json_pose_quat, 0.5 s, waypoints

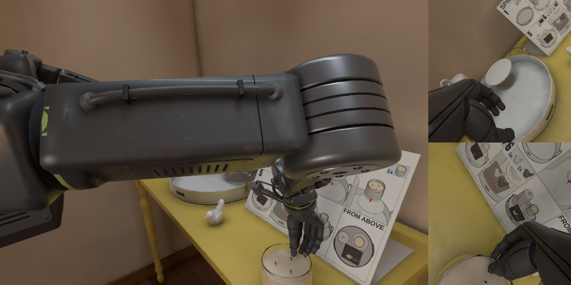R 520 -137 78, -32 -12 -94, 88 32 -34, 5, tips 12 30 105, 18 47 105, 3 48 105, -10 42 102, -23 44 92. L 434 421 198, 0 0 -100, -98 17 0, 28, tips 12 -19 105, 18 -60 105, 3 -59 105, -11 -60 102, -23 -62 92. Base. Camera 139 -509 517, 46 83 -32, 86 -51 -10
{"right": {"position": [0.520, -0.137, 0.078], "rotation": [0.098, -0.565, -0.807, 0.143], "gripper": 0.005, "thumb": [0.012, 0.030, 0.105], "index": [0.018, 0.047, 0.105], "middle": [0.003, 0.048, 0.105], "ring": [-0.010, 0.042, 0.102], "little": [-0.023, 0.044, 0.092]}, "left": {"position": [0.434, 0.421, 0.198], "rotation": [0.000, 0.643, -0.766, 0.002], "gripper": 0.028, "thumb": [0.012, -0.019, 0.105], "index": [0.018, -0.060, 0.105], "middle": [0.003, -0.059, 0.105], "ring": [-0.011, -0.060, 0.102], "little": [-0.023, -0.062, 0.092]}, "base": [0.000, 0.000, 0.000]}

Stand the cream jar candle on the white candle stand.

{"right": {"position": [0.515, -0.138, 0.121], "rotation": [0.098, -0.564, -0.807, 0.142], "gripper": 0.000, "thumb": [0.017, 0.068, 0.083], "index": [0.016, 0.027, 0.095], "middle": [0.004, 0.037, 0.100], "ring": [-0.010, 0.043, 0.102]}, "left": {"position": [0.435, 0.420, 0.198], "thumb": [0.012, -0.018, 0.105]}}
